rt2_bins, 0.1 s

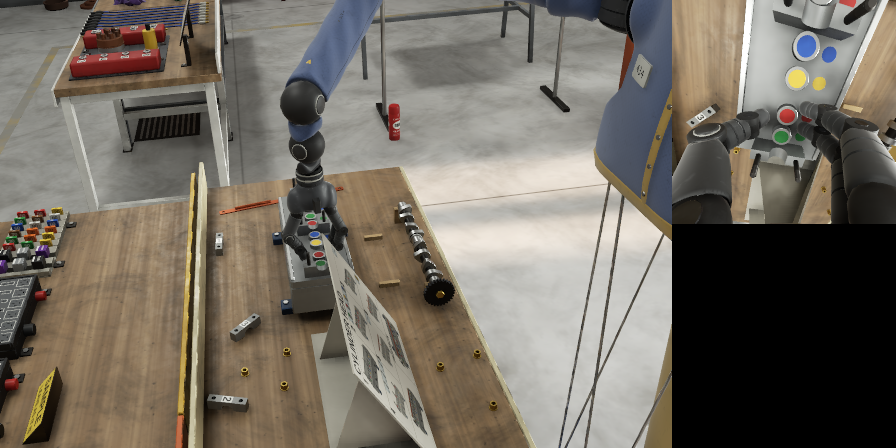R 726 -329 138, -1 0 -100, -99 -14 1, 38, tips 0 -31 177, 15 29 178, -15 29 178. Base. Camera 873 1090 1081, -12 -84 -52, -98 17 -5

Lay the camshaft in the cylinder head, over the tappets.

0 128 128 133 128 128 128 185 128 125 128 128 130 128 128 131 128 128 128 128
